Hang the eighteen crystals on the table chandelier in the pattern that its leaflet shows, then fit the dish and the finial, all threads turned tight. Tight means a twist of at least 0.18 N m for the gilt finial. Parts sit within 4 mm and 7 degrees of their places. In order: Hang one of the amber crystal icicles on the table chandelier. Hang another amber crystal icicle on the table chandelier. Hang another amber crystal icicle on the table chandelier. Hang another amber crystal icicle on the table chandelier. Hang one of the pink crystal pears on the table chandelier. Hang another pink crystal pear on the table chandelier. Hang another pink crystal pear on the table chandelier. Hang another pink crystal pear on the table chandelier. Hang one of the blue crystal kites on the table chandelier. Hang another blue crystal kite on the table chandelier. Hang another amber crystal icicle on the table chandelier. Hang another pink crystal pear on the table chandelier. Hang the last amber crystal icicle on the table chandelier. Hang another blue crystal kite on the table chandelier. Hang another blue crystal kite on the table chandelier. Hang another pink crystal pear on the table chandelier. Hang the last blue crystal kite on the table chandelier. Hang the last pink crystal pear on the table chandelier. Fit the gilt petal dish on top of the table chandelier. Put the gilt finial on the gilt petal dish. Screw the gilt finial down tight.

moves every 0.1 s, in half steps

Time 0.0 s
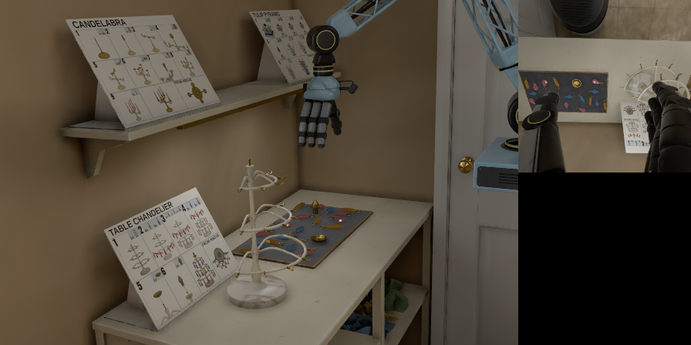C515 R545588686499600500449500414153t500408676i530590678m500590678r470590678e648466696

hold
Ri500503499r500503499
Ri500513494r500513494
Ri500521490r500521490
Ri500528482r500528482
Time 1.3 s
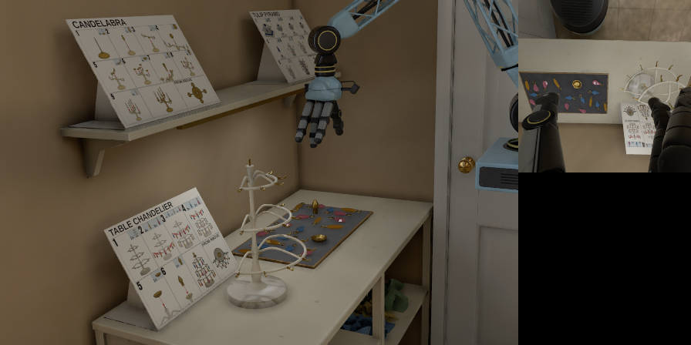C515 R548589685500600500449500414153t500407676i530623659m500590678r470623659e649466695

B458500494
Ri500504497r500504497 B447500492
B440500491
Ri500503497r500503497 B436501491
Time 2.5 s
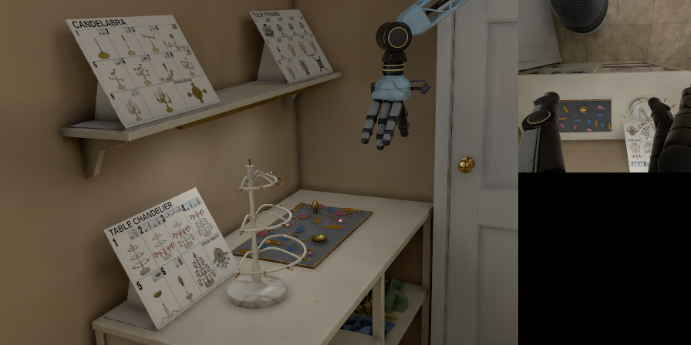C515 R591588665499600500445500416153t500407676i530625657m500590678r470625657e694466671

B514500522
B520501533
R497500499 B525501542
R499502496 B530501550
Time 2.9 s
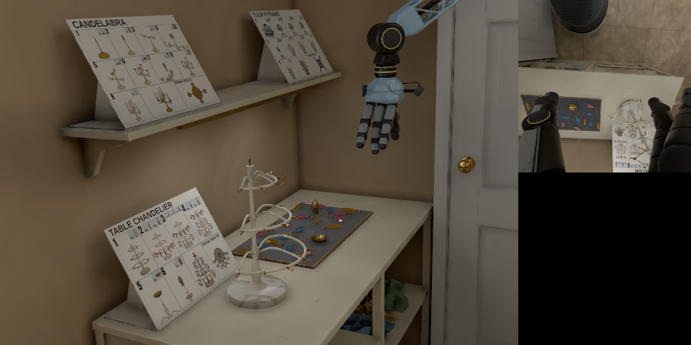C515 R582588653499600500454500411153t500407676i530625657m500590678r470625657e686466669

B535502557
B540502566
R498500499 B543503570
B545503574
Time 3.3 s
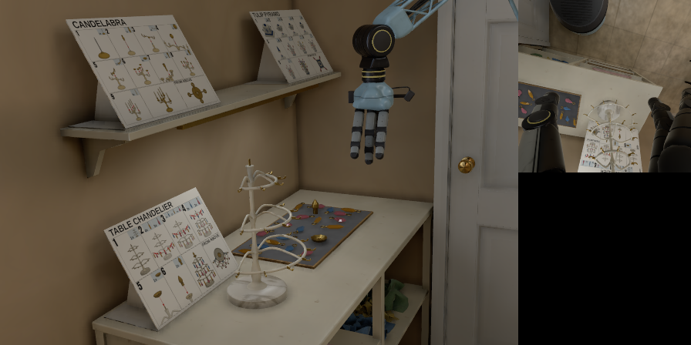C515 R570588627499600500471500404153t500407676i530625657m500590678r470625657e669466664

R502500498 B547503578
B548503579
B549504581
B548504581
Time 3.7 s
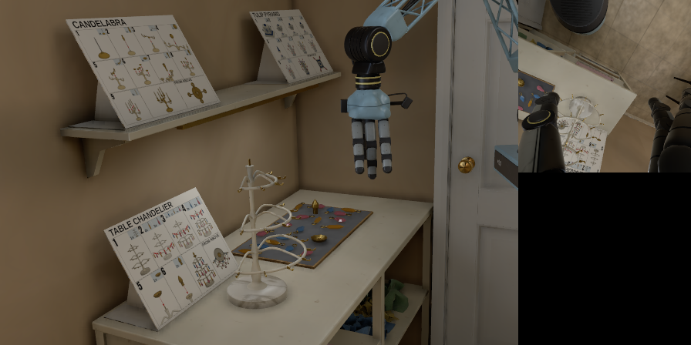C515 R562588594499600500494500400153t500407676i530625657m500590678r470625657e650466652

B547504578
R500498500 B545503573
B543503569
B539503565
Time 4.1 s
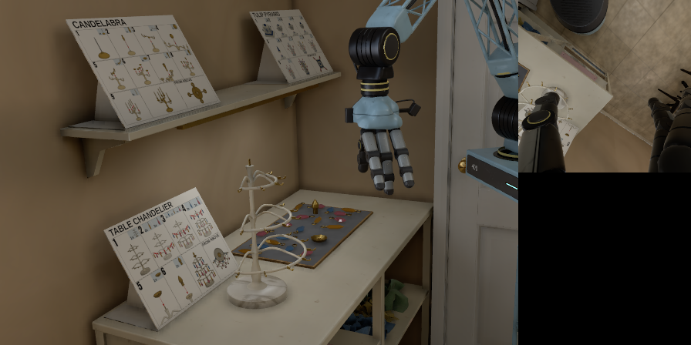C515 R560588563499600500515500401153t500407676i530625657m500590678r470625657e634466638

R502500501 B535502559
B531502549
B526501541
R499500502 B520501533
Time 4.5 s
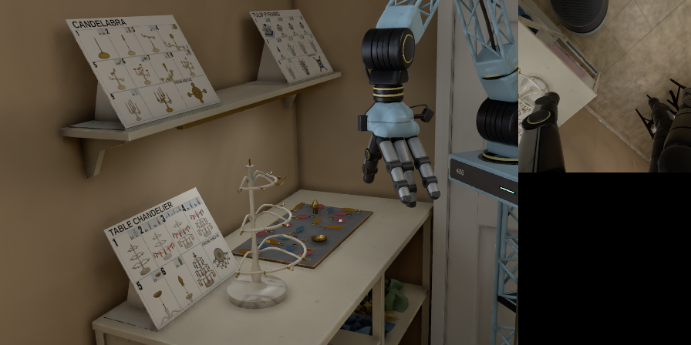C515 R563588543499600500528500404153t500407676i530625657m500590678r470625657e625466626

B514501524
R501498503 B508501514
R498498504
hold
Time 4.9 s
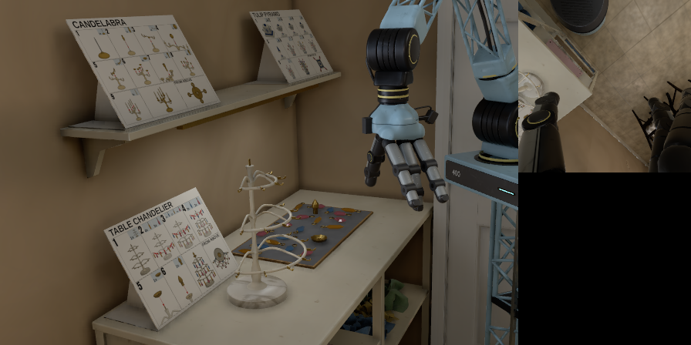C515 R563588538499600500531500405153t500407676i530625657m500590678r470625657e623466622

hold
R500500500
hold
hold
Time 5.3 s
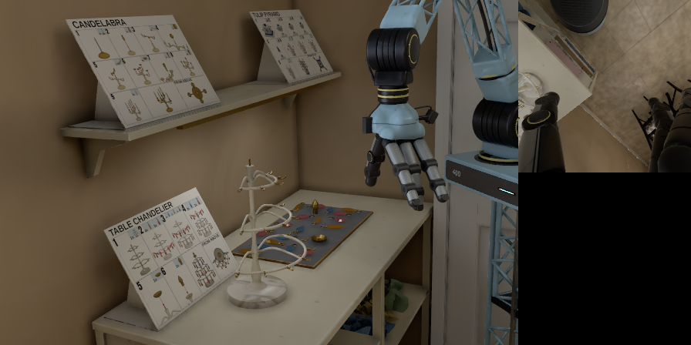C515 R564588538499600500531500405153t500407676i530625657m500590678r470625657e623466623

B500500500 E499500
E485500
E459500
E424500
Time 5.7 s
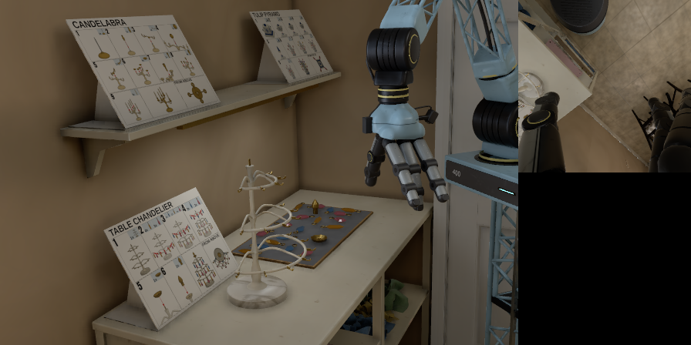C515 R564588538499600500531500405153t500407676i530625657m500590678r470625657e623466623

E391500
E368500
E359500
E365500
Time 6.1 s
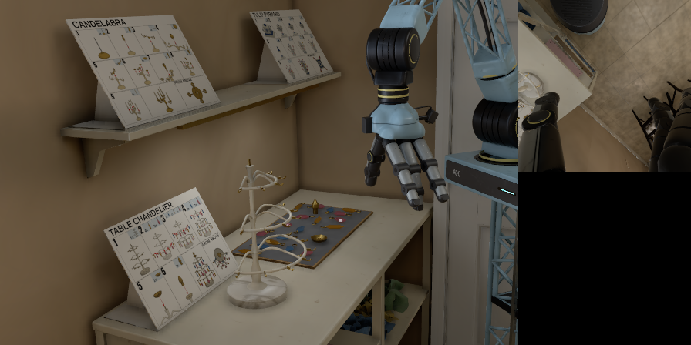C515 R564588538499600500531500405153t500407676i530625657m500590678r470625657e623466623

E385500
E417500
hold
hold
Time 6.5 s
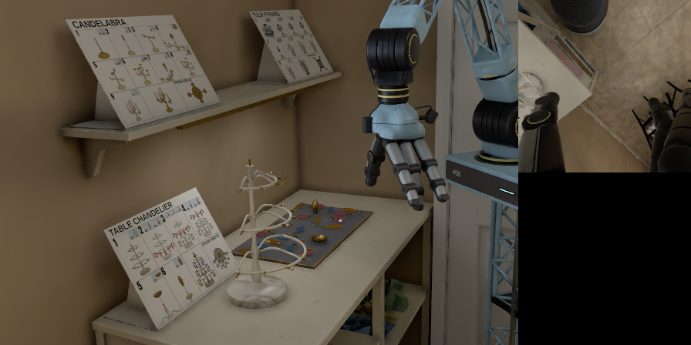C515 R564588538499600500531500405153t500407676i530625657m500590678r470625657e623466623

hold
hold
hold
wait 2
R501500515500508500500t500503500m500497500
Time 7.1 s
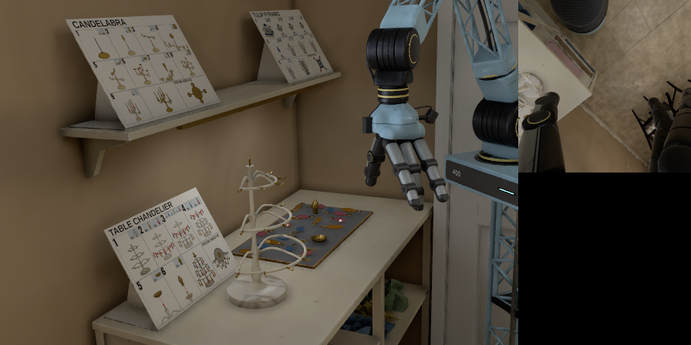C515 R564588538499600500531500405153t500407676i530625657m500590678r470625657e623466623

R503500537501516497500t500507500m500494500
R506500569500532496500t500509500m500491500
R509500592502544495500t500510500m500490500
R510502607501552493500t500510499m500489499
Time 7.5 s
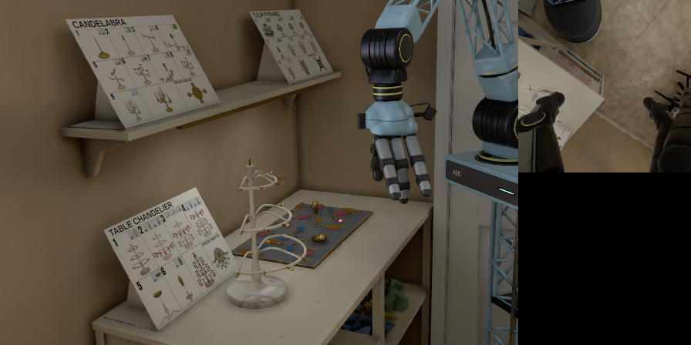C515 R565589553502600500506500400138t500418676i530625657m500579679r470625657e628463628

R511500614501554493500t500509499m500489499
R508500617501556493500t500507500m500490500
R511500618499556494500t500506500m500490500
R511502615499554494500t500506500m500489500
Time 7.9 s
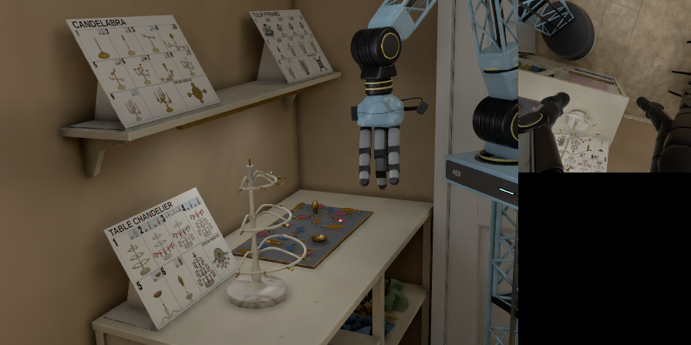C515 R567589577506600497467499406117t500426676i530625657m500566678r470625657e639458637

R511502615499554494500t500507500m500488500
R511502615499556494500t500508499m500488500
R511502615499556494500t500508499m500488500
R511500615500554496500t500509500m500488499
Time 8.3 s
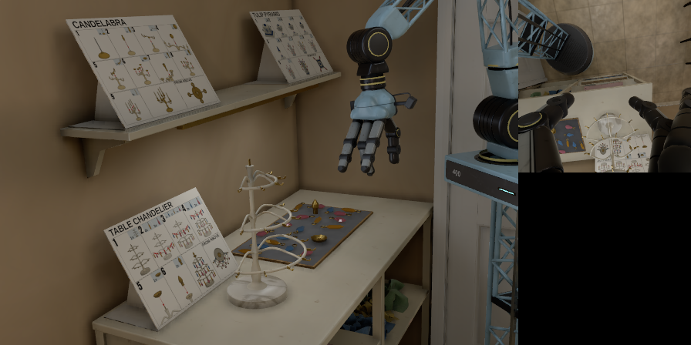C515 R570589601508599492433499426094t500435676i530625657m500552678r470625657e650456644

R511502614498554496500t500509500m500488494
R512502613498556496500t500509500m500488488
R513504614498556496500t500510500m500489485
R515504613498556496500t500510500m500490488
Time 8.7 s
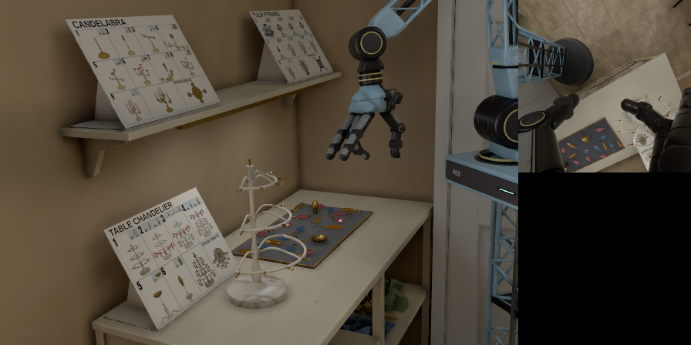C515 R572590624505599486409499458069t500445676i530625657m500536665r470625657e660454649

R515504613499556498500t500509498m500496493
R517504613499556498500t500510493m500497497
R516506611497556499500t500511488
R516508611497556499500t500511484
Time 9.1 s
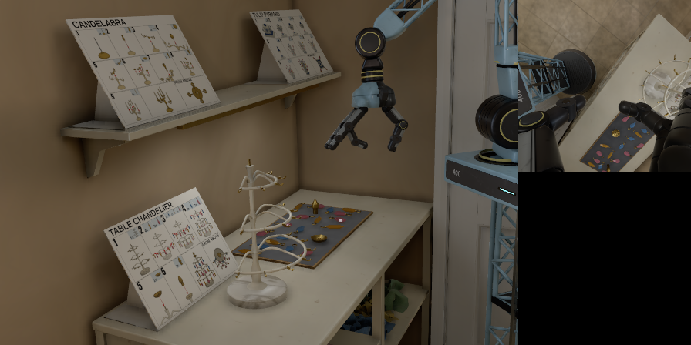C515 R576591647500598482400499498052t500458668i530625657m500532660r470625657e668454651

R516508611498556501500t500510487m500499500
R517506613500556500500t500507498i500498502m500493498r500498502
R519508612500556500500t500496504i500499500m500499500r500499500
R518510610498556501500t500498500
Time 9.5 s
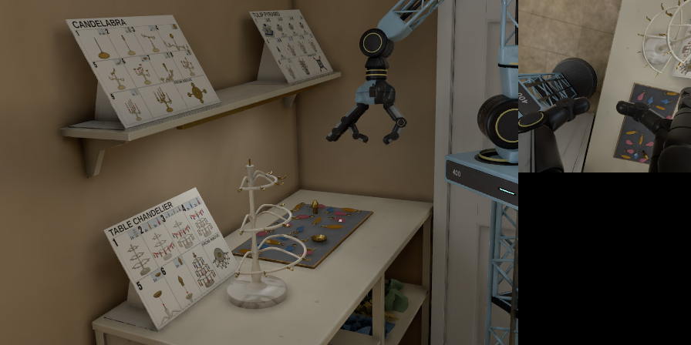C515 R580593670492598481407500538043t500463662i530623658m500529659r470623658e671454652

R519510609498556501500t500501497i500501499m500503501r500501499
R519510609498556501500t500502497i500501499m500499499r500501499
R519510609501556502500t500506499i500498502m500489496r500498502
R518512610501558502500t500499499i500500501m500501500r500500501
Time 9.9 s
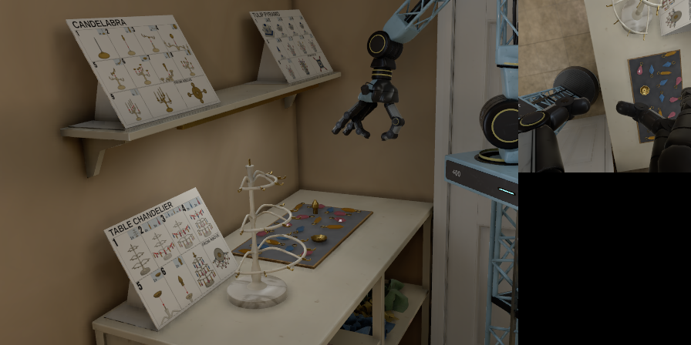C515 R584595693483597483430500571037t500466659i530623658m500526658r470623658e670454654

R520512611499558503500t500500499m500501500
R520512611500556504500t500500499m500507502
R520512611500556504500
R521512608502558504500m500502501
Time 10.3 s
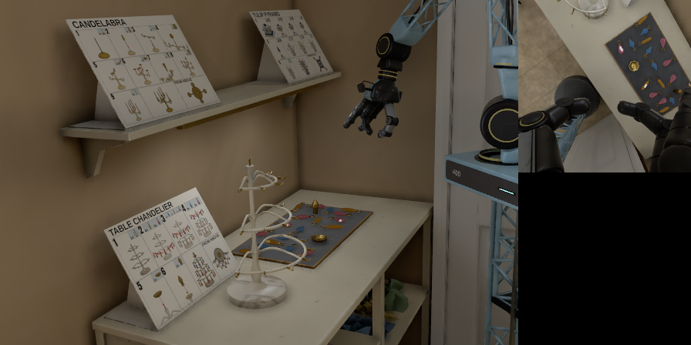C515 R589597715475596490464501593042t500466658i530625657m500531659r470625657e665454657

R521514608502558504500
R519514609503558505500
R520516611502558508500
R522516610504556507500
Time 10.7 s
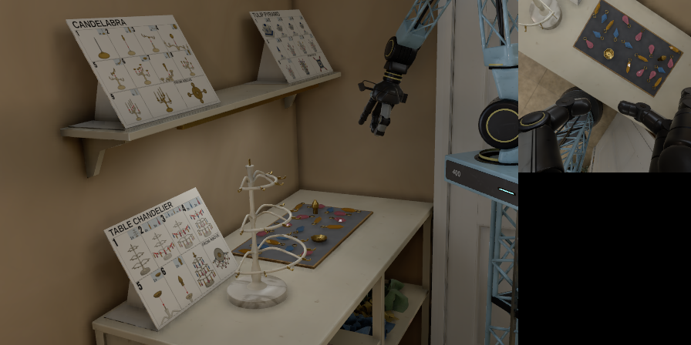C515 R593600738469595501505501600042t500466658i530625657m500531660r470625657e657455662

R520514611504556507500
R519512607504556507500
R518514601505552506500
R515510582507542505500
